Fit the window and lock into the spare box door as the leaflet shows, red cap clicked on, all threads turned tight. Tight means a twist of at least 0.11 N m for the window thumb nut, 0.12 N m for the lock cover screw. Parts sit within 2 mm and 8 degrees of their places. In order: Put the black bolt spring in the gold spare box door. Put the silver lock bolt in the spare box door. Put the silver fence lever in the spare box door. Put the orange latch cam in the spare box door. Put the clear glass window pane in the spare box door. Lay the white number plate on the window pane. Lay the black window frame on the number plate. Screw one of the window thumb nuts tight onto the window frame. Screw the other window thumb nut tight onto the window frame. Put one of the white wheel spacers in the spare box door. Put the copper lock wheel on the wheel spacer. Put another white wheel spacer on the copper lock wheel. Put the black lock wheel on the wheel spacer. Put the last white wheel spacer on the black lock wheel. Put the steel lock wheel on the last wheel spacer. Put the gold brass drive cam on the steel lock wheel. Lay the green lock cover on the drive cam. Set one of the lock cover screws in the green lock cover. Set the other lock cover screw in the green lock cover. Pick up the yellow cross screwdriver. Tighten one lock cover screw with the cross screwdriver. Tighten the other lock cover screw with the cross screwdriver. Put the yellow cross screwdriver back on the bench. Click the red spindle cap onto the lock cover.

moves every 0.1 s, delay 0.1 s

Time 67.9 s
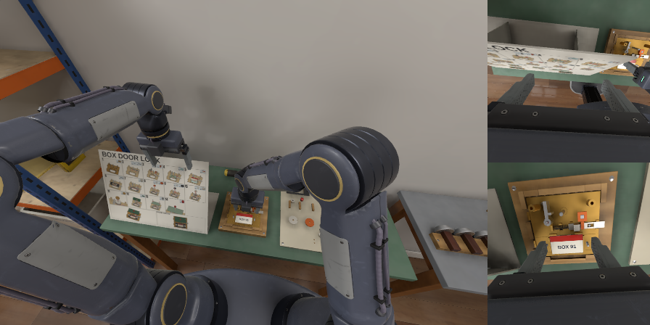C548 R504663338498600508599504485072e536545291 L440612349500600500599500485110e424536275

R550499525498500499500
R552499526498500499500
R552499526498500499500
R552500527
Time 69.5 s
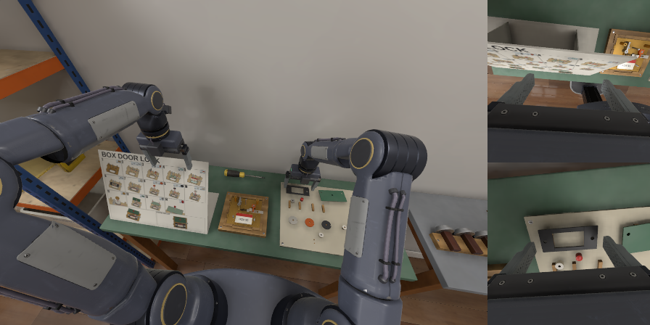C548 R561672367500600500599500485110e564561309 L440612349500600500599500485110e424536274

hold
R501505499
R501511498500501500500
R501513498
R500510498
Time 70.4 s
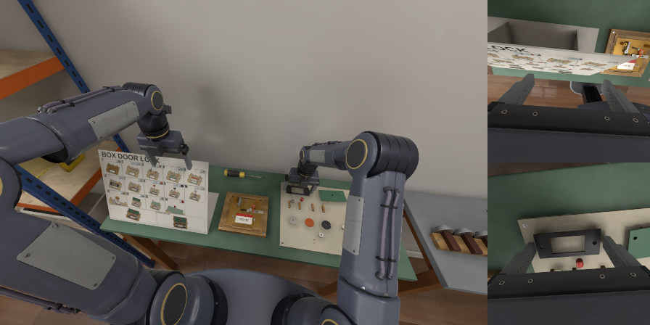C548 R562678367500600500599500484110e564564311 L440612349500600500599500485110e424536274

hold
R500499499500500500500
hold
hold
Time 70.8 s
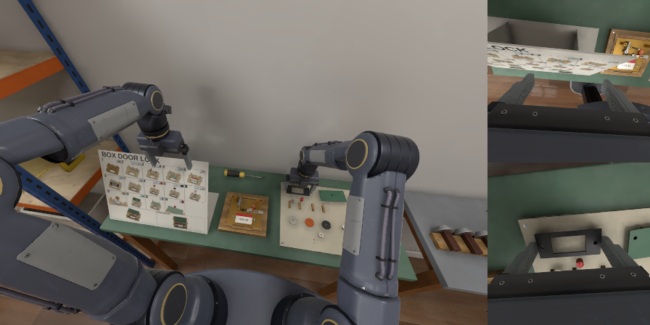C548 R561678367500600500599500484103e564564311 L440612349500600500599500485110e424536274

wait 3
R500491499
R499480498
R496467497
R490462492
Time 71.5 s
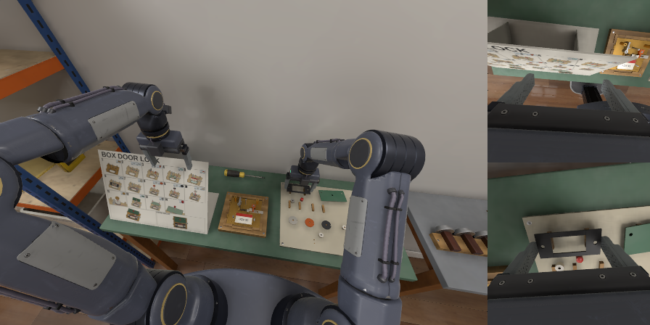C548 R561670367500600500599500484103e564560307 L440612349500600500599500485110e424536274

R476470485
R461482477
R452493472
R449497470
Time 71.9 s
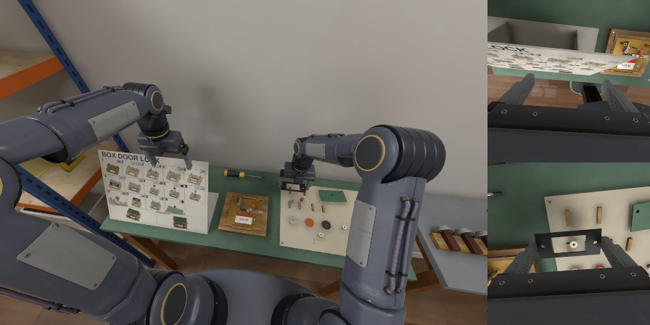C548 R547662359500600500599500484103e558552300 L440612349500600500599500485110e424536274

R449499469
R449500469
R450499470
R449500470
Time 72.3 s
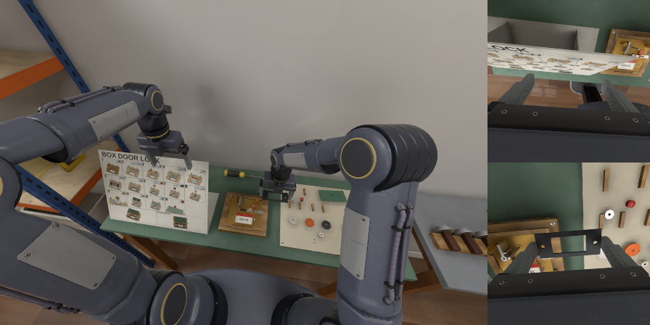C548 R526662347500600500599500484103e547548296 L440612349500600500599500485110e424536274

R448499470
R450500470
R455505473
R462511477
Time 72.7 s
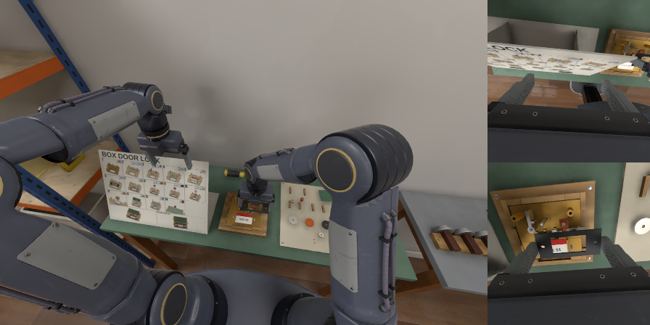C548 R505663336500600500599500484103e535546292 L440612349500600500599500485110e424536274

R477517485
R490518493
R499511498
R501504499
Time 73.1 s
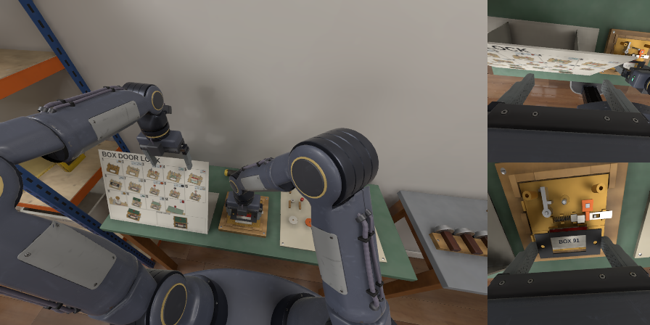C548 R499669332500600500599500484103e529549293 L440612349500600500599500485110e424536274

hold
hold
R501500499
hold
R501501499
